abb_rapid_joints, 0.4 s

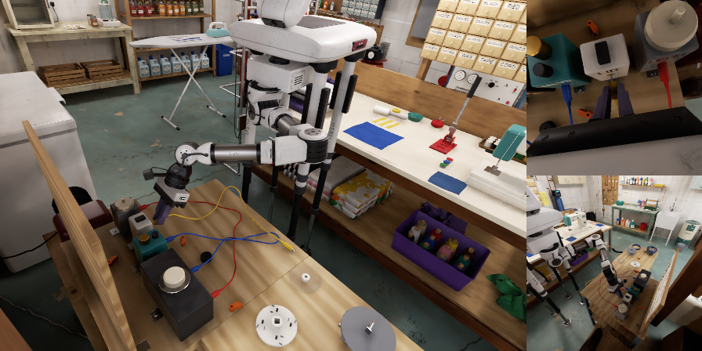R joints -66 97 93 119 108 62 -49, 775 30 58, 50 -9 -86, -18 -98 0, 13. Torso joints 614. Base. Camera 1139 639 710, -68 -46 -58, -61 79 9
MoveAbsJ [-66.1,96.9,93.3,118.9,108.1,62.0,-49.1], vmax, fine, tool0;
g_MoveTo 12.8;
Set_torso [614.3];
Set_base [0.0,0.0,0.0];

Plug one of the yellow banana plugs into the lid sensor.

MoveAbsJ [-65.2,96.6,93.4,117.4,108.1,61.6,-48.6], vmax, fine, tool0;
g_MoveTo 0.0;
Set_base [-0.1,0.0,0.0];
